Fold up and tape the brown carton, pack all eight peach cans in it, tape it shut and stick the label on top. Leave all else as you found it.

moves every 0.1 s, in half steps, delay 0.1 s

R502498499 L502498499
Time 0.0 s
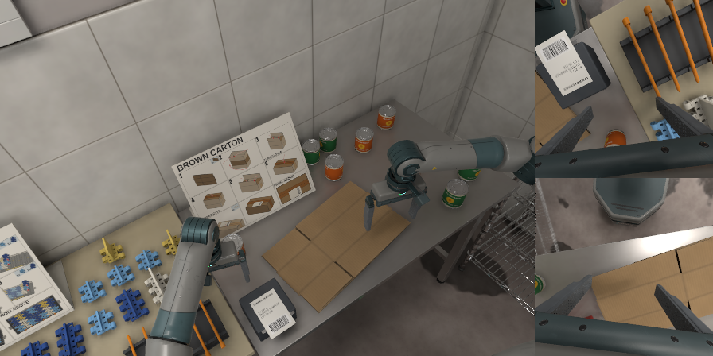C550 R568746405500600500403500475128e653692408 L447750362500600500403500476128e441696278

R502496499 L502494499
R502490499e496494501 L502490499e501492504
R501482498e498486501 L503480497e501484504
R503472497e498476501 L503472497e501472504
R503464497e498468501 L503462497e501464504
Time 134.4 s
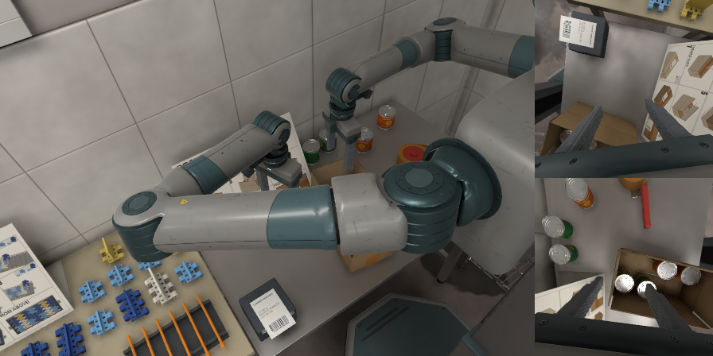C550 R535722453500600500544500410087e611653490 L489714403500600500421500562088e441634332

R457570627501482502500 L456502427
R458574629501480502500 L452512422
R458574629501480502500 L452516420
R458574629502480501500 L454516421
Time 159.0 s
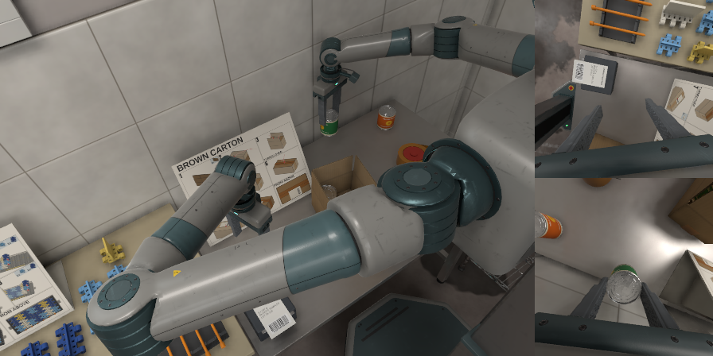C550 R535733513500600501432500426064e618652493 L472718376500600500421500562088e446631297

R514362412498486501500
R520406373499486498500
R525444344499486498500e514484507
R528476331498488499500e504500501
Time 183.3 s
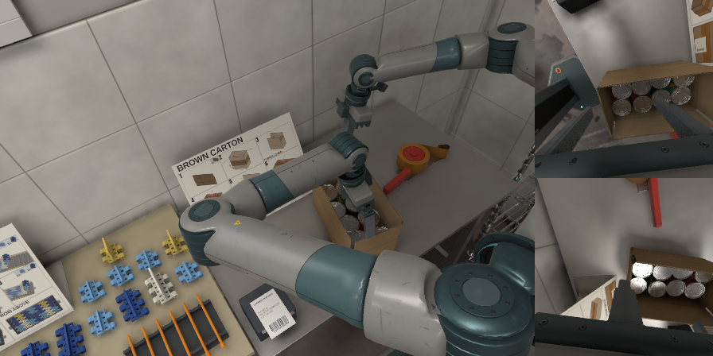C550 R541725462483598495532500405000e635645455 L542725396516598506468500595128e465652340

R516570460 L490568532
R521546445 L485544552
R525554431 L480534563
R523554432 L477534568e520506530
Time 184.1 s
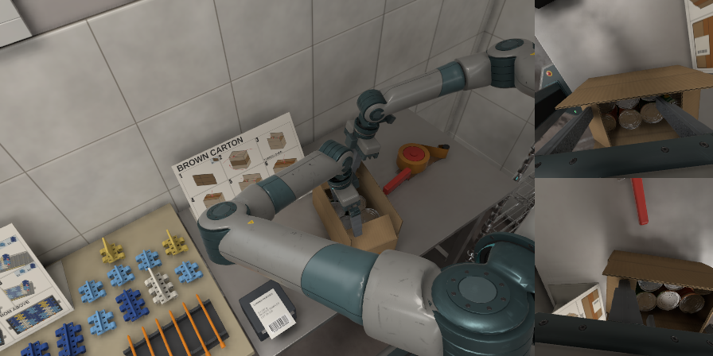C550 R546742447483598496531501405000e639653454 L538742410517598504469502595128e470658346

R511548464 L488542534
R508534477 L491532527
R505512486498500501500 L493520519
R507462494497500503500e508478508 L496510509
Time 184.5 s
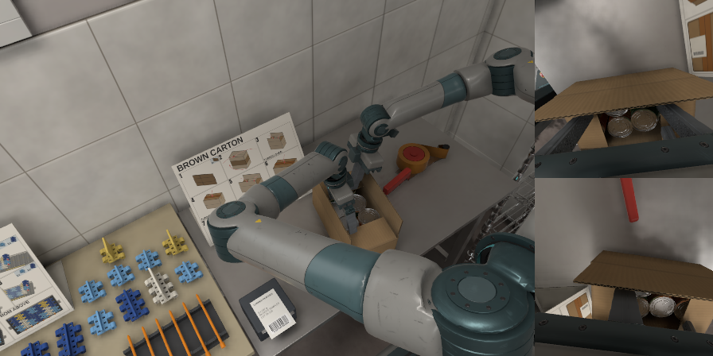C550 R548750441483598495531501405000e640658452 L536749417517598504469501595128e474662349

R509414495497500505500
R512376497496500509500
R519368493497500511500
R547390481495500512500
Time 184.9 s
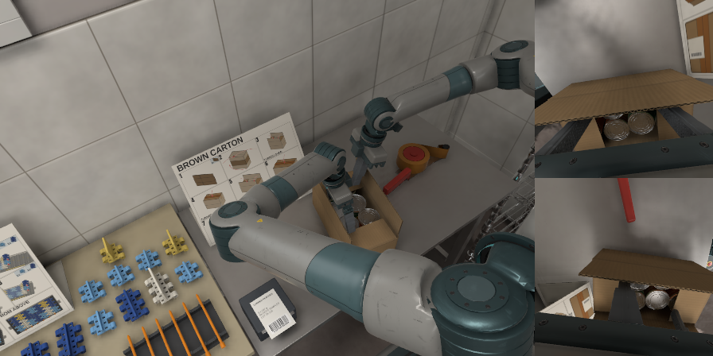C550 R549737441480598494531500405000e646650456 L535750417517598505469500595128e474662349

R574420468495500512500 L502502499
R601462452495500512500e615486503
R604496448495500512500
R573540454
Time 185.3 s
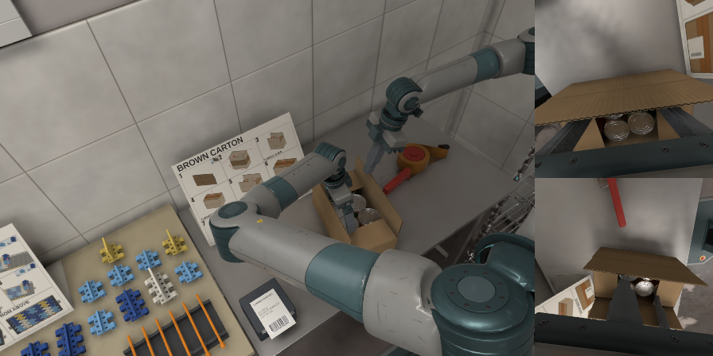C550 R560725436473596492531501405000e663646457 L535750418517598505469500595128e474662349

R528568464
R476564471
R443544474
R428526471
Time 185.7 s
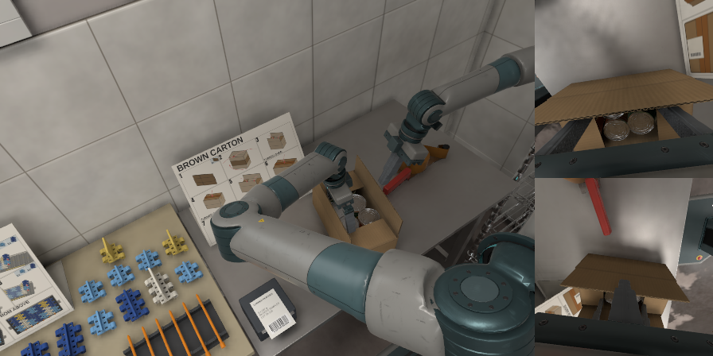C550 R565734430471595490531500405000e664652455 L535750418516599505469500595128e474662349

R426528472
R431538473
R438554475e434538486
R454560481e453538486
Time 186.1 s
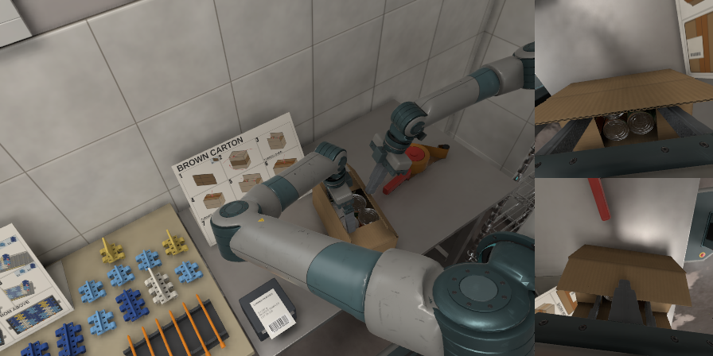C550 R555739427472595490531500405000e652657454 L535750418516599505469500595128e474662349

R469560485e467534486 L501494498
R483542492 L502458493501500496500
R492524494 L501416489502500493500
L500380484504500491500
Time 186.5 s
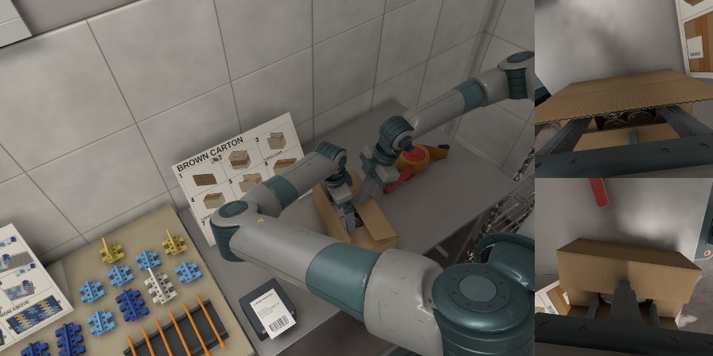C550 R550747425471595490531500405000e648661452 L536747418517598505469500595128e473660348

L494370477504500491460
L478390456503500489460e446446446
L455422433503500487460e439460417
L438464413503500487460e435480389
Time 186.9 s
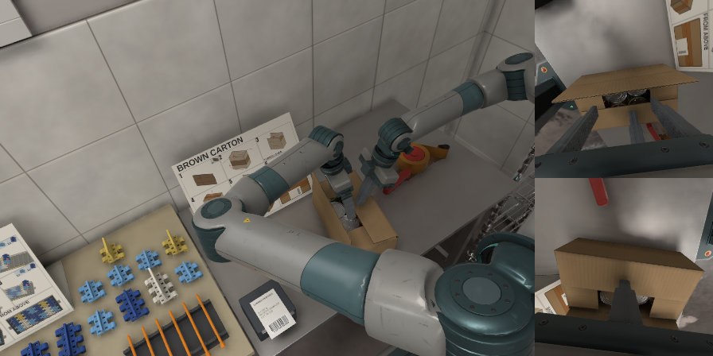C550 R550748425471595491531500405000e648661452 L534728413522597508468499595088e464651340

L434500408503500487460e443500381
L460540428501500489460e469522415
L496566460500500494482
L535560491
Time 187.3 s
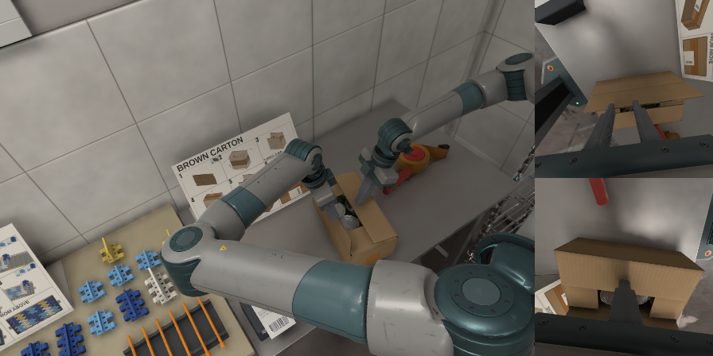C550 R549748425471595491531500405000e648661452 L525727401528595510468500595036e458651326

L563538510
L575522517
L579520518
L581530516
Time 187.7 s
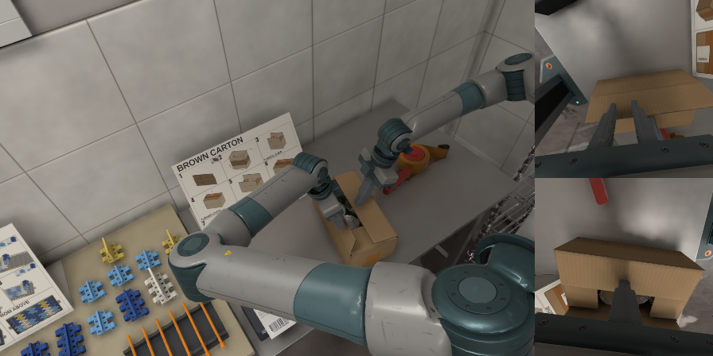C550 R549748425471595491531500405000e648661452 L533736401529595509468500595030e462657331

L578542514
L573550512
L564554508
L555552506500502500500
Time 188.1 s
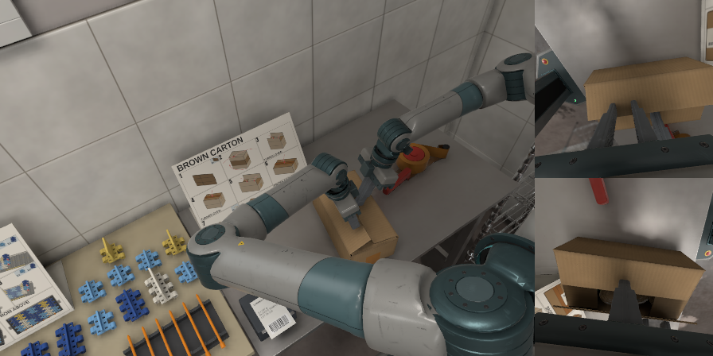C550 R549748425471595491531500405000e648662452 L544742404528595509468500595030e468664337

R501504498 L547544506501502502500
L534530503
hold
hold
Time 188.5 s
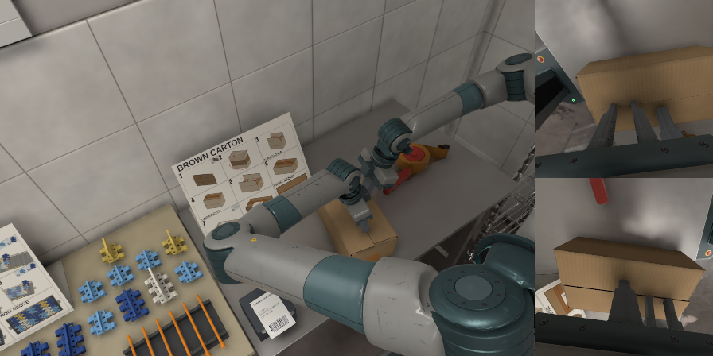C550 R549748425471595491531500405000e648662452 L550749405527596509469500595030e472668341

hold
hold
R534480518500496500540
R568462540500492500540
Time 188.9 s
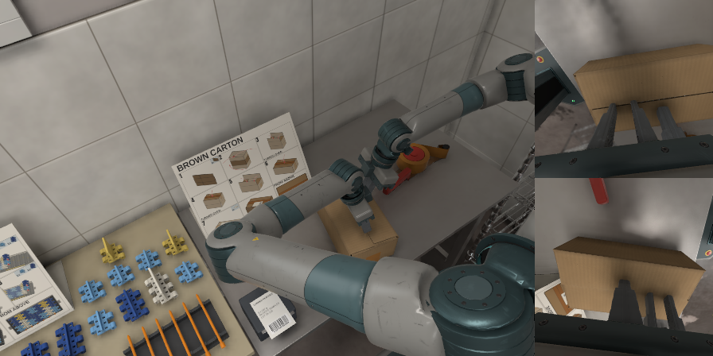C550 R550748425471595490531500405003e649661452 L550749405527596509469500595030e472668341

R601468575502482499540
R615490598501474498526
R621516613501468496500
R621526619501468496500e587470500
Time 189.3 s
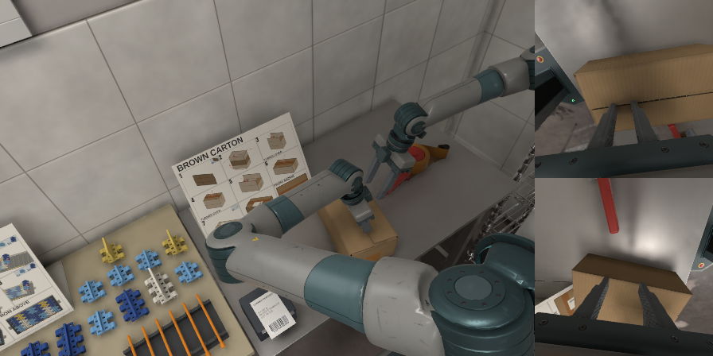C550 R567745439473596488543500410060e665655454 L550749405527596509469500595030e472668341

R621530619501468496500
R621530619503468497500
R614528610503468497500
R600524597503472497500
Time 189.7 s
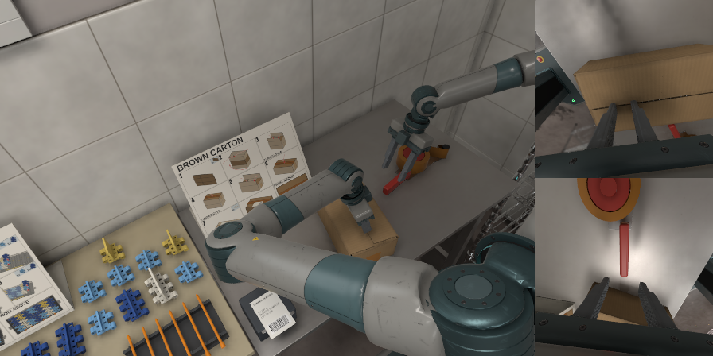C550 R586750458478596484558500419060e678652453 L550749405527596509469500595030e472668341

R569516564503480497500
R536508534
hold
hold
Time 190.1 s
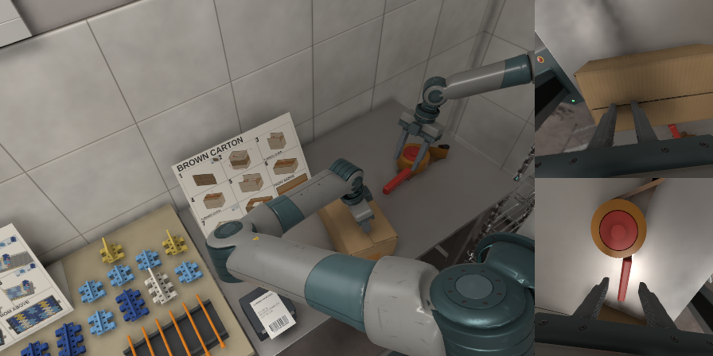C550 R595752466480596483565500424060e681652452 L550749405527596509469500595030e472668341

hold
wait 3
R498498499
hold
hold
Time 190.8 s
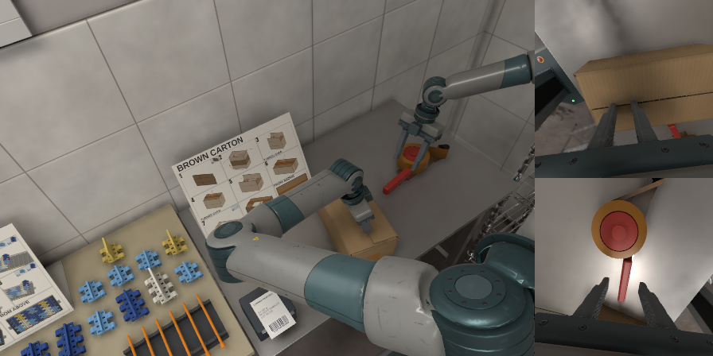C550 R594753466480597483565500424060e681652452 L550749405527596509469500595030e472668341

hold
R501534496e482514501
R500570494
R502596491
R502594491
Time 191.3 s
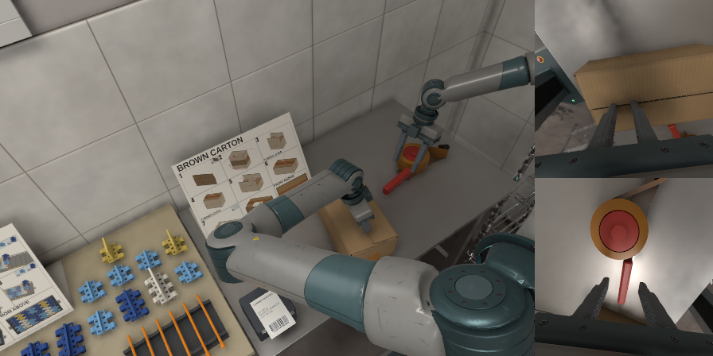C550 R594759466480597483565500424060e678656452 L550749405527596509469500595030e472668341

R500580494
R501564496
R501542498
hold
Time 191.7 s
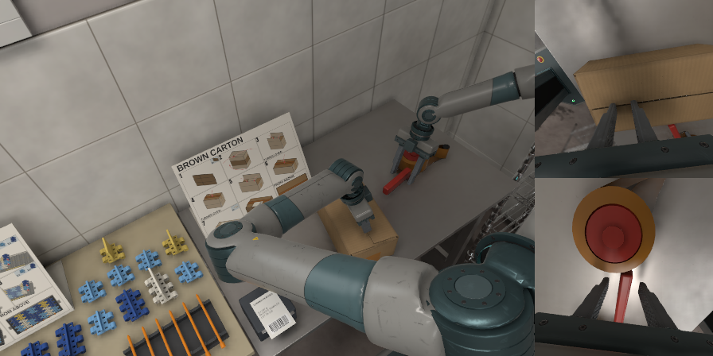C550 R594771465480597483565500424060e676662450 L550749405527596509469500595030e472668341

hold
R501500498500500500460
R501498498500500500460
R501498498500500500460
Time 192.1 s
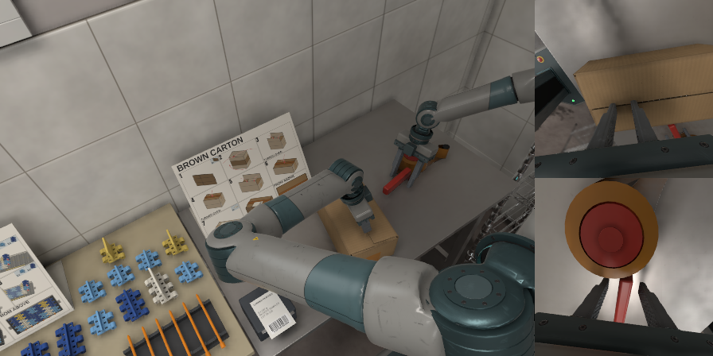C550 R594774465480597483565500424036e675664450 L550749405527596509469500595030e472668341

R500498500500500500478
hold
hold
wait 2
R501498498
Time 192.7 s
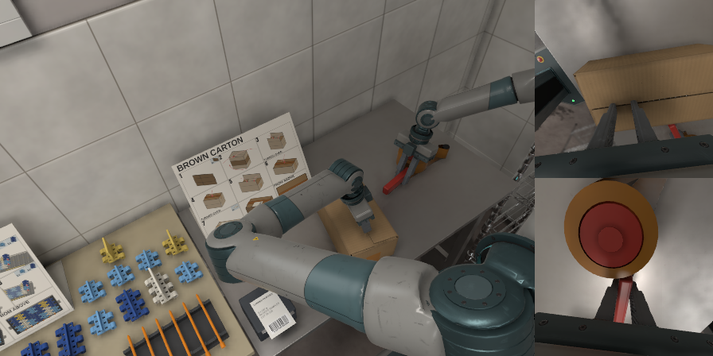C550 R594774465480597483565500424022e675664450 L550749405527596509469500595030e472668341

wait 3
R479450497492502510500
R452404498483506523500e514474507
R416372502473512538500
R393368504463516549500
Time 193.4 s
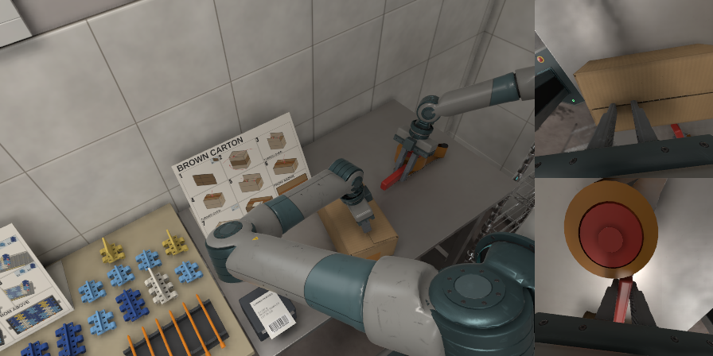C550 R588763465470592476563500422022e677661450 L550749405527596509469500595030e472668341

R377374504459518556500
R373378505458520561500
R370376508459520565500
R372376507460520567500e460558482
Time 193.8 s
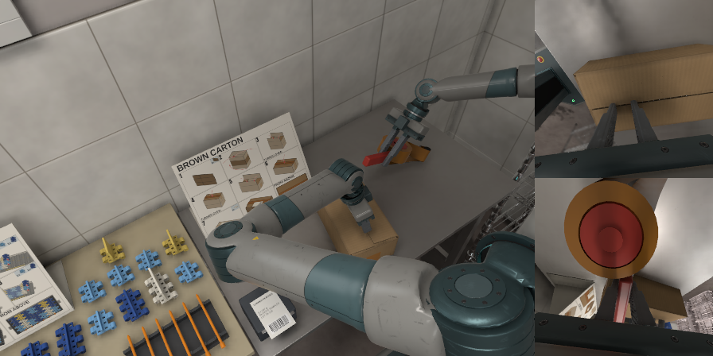C550 R568744466440570461555500416022e675667448 L550749405527596509469500595030e472668341

R375376511462520566500e451562480
R375376511464520567500e441568474
R377376512466520567500e430584461
R383378512468520566500e416596448
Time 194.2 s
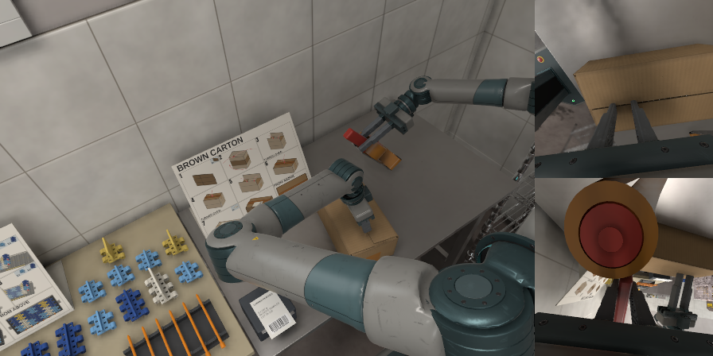C550 R547724468416533457546501411022e667677444 L550749405527596509469500595030e472668341

R398390513472518559500e408596442
R412404511475518554500e407580444
R422414510480516549500e403566447
R427424507481514546500e397556447
